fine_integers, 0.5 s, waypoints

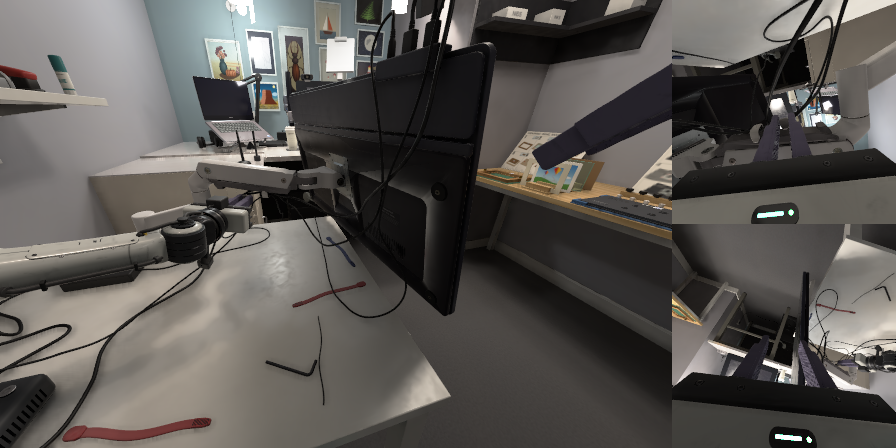R 437 -208 371, 72 21 -66, -42 89 -18, 56. L 718 336 189, 99 10 -6, -10 99 9, 17. Base. Head 7 26. Camera 161 11 401, 89 11 -44, 12 -99 0
43661,-20845,37147,-5902,22155,208,5582,71817,33642,18909,-151,16358,1470,1662,0,0,0,1219,4508

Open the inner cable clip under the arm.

43683,-20793,37151,-5902,22157,198,5582,73011,34260,17507,-184,14085,1652,2757,-13,3,2,1216,4508
